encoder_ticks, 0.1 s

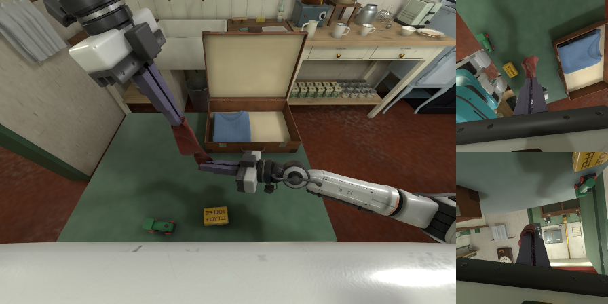R joints 37 44 -74 116 -91 12 -25, 382 71 142, 23 94 -24, -91 30 29, 4. L joints 129 42 -109 109 127 -77 137, 397 116 330, -1 -24 -97, 97 -23 5, 4. Torso joints 403. Base. Head 0 55. Camera 142 0 561, 57 0 -82, 0 -100 0
2470,2549,1207,3364,1009,2189,1762,4,3519,2525,803,3286,3492,1171,3605,4,403,0,0,2048,2048,2674

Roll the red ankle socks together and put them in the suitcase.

2471,2549,1206,3365,1001,2189,1769,0,3519,2526,803,3287,3492,1172,3606,0,403,0,0,2048,2048,2673
